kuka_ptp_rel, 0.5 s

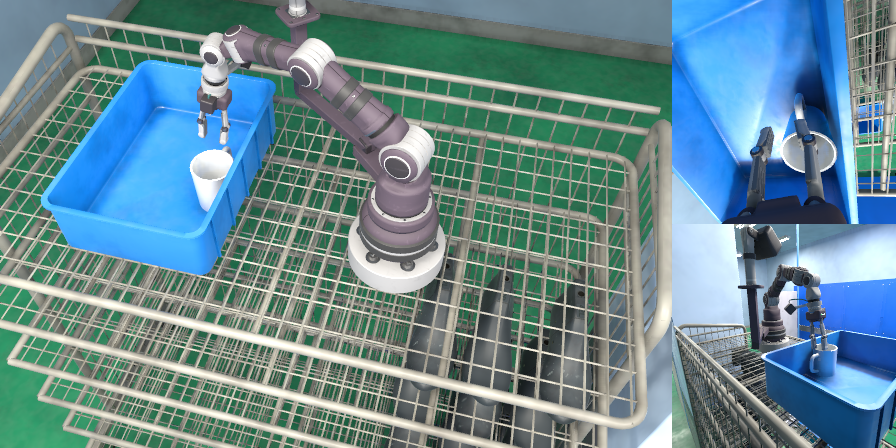R joints 58 51 -11 59 -22 59 -88, 192 -325 1293, 12 -13 -98, -69 70 -18, 27. Camera 445 551 2107, -32 -55 -77, -86 51 0

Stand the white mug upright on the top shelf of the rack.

PTP_REL {A1 -0.58, A2 10.19, A3 -0.06, A4 -6.72, A5 1.81, A6 0.06, A7 -0.23}
